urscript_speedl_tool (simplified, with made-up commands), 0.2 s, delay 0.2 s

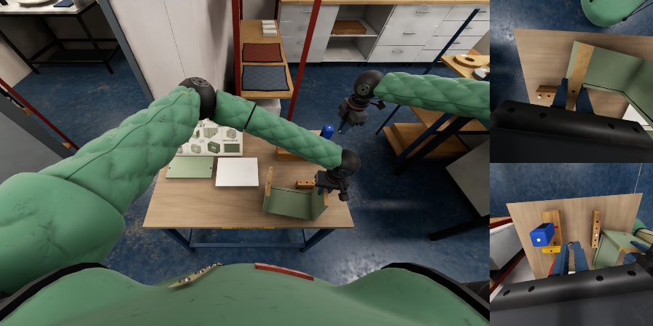R 405 566 568, -1 100 0, 16 0 -99, 11. L 320 705 349, 0 100 -1, -98 0 18, 16. Base. Head 0 54. Camera 860, 0 82 58, 100 0 0

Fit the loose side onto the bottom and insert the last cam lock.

right: speedl(in_tool([0.003, -0.003, 0.003, 0.00, 0.00, 0.00]), a=5)
right: rq_move(254)
left: speedl(in_tool([-0.002, -0.001, -0.043, 0.00, 0.00, 0.00]), a=5)
left: rq_move(255)
set_base([0.000, 0.000, 0.00])
set_head([0.00, 0.00])
